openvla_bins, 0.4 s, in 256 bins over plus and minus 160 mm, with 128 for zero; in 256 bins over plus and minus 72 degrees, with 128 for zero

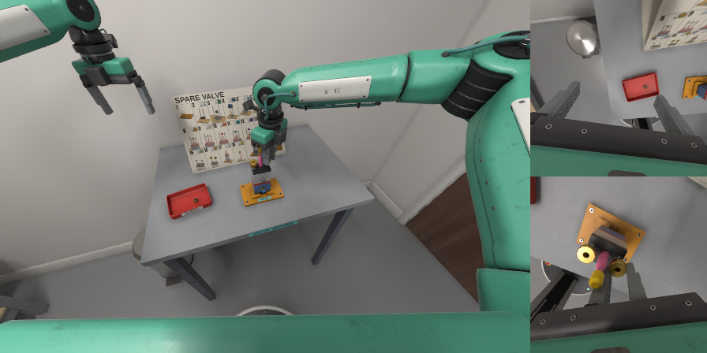R 13 -57 560, 0 69 72, 60 -58 55, 22. L -385 -190 500, 0 69 72, 100 -1 1, 110. Camera 530, 0 -69 -72

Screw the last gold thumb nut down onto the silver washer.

128 128 128 127 127 128 87 128 128 128 128 128 128 255
